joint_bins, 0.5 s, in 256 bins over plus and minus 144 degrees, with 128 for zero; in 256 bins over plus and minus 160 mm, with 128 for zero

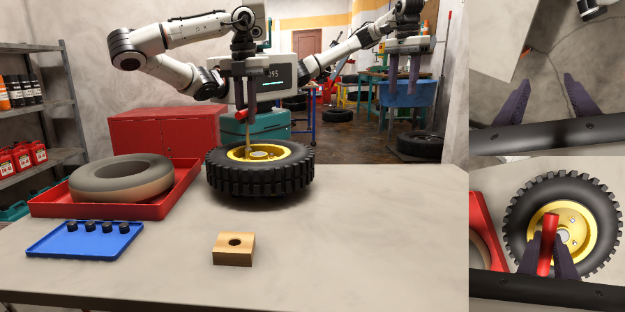R joints 137 64 -105 128 122 -99 129, 304 -253 1044, 0 0 -100, 90 43 0, 21. L joints 127 47 -107 88 -66 102 -64, 469 282 1078, 0 0 -100, -97 25 0, 62. Torso joints 314. Base. Camera 970 -781 1197, -78 56 -29, 60 80 -6

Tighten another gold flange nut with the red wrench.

128 128 129 127 129 127 127 0 128 128 128 128 128 128 128 123 129 128 128 128
